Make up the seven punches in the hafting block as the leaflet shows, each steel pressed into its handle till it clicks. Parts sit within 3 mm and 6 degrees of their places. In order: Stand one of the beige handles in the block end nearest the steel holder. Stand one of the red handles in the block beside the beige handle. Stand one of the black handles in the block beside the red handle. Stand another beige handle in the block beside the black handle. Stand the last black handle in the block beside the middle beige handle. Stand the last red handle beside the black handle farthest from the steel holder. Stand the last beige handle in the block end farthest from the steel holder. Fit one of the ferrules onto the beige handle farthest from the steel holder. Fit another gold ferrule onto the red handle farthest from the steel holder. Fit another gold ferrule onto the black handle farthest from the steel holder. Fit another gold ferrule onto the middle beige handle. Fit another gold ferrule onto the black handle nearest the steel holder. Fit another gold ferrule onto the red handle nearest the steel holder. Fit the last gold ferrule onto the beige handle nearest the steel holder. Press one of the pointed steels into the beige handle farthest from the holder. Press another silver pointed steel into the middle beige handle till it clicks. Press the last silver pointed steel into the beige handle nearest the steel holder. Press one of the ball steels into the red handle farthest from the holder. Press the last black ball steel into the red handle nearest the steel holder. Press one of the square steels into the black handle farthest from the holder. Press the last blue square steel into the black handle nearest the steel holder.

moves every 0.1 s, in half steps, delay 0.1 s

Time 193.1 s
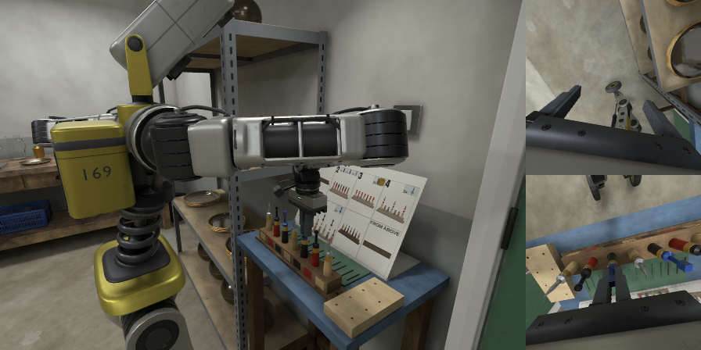C516 R526595418501600500451500587008e540517351 L384589506500600500600500492110e331524458

R501500498
hold
hold
R498496499
R500482500
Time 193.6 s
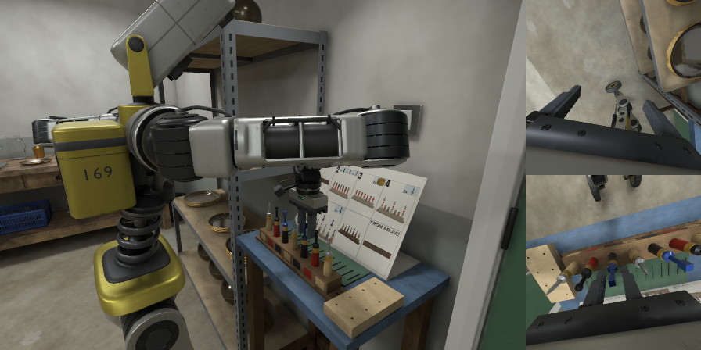C516 R526595418500600500451500587028e540517351 L384589506500600500600500492110e331524458

R500460500500500500532
R495434496
R487420486e495456481
R465440459
R442470436
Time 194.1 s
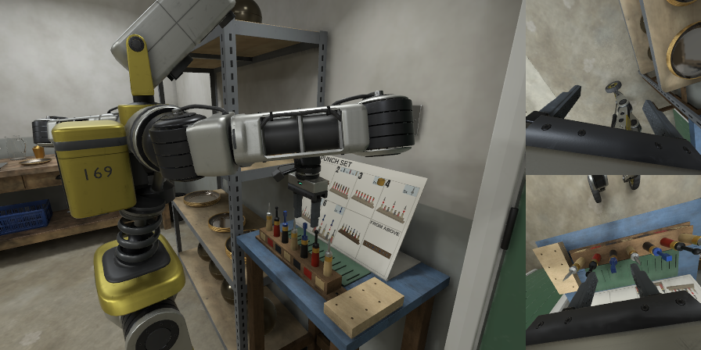C516 R524580416500600500450500587060e539509345 L384589506500600500600500492110e331524458

R434488426
R436492431
R450496448
R468498467
R485500483
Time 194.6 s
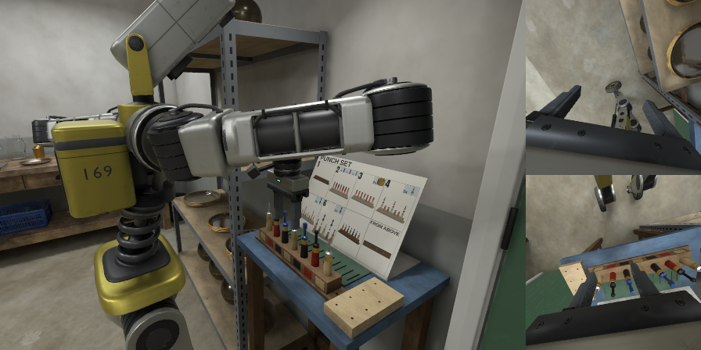C516 R509577399500600500450500587060e537509334 L384589506500600500600500492110e331524458

hold
hold
hold
hold
hold
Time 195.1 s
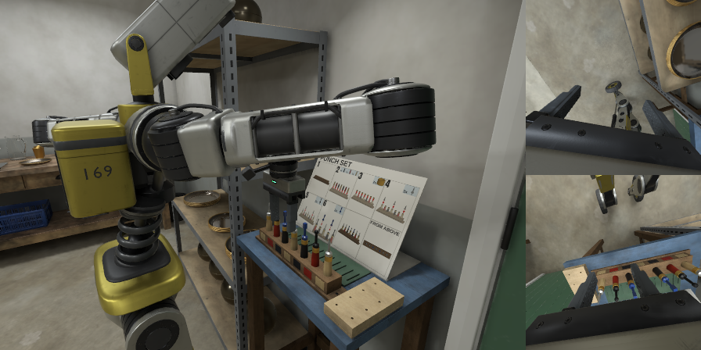C516 R508577398500600500451500587060e537509333 L384589506500600500600500492110e331524458

hold
hold
hold
hold
hold
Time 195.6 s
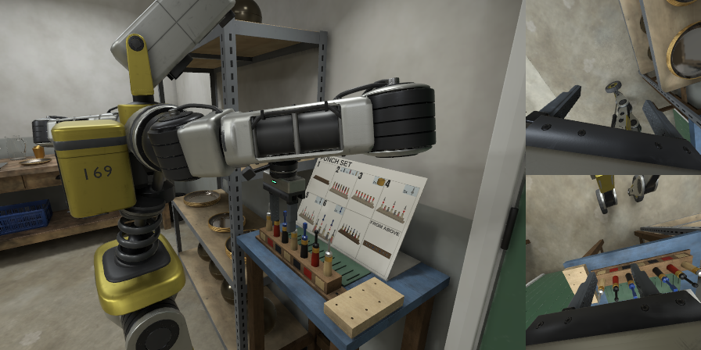C516 R508577398500600500451500587060e537509333 L384589506500600500600500492110e331524458

done
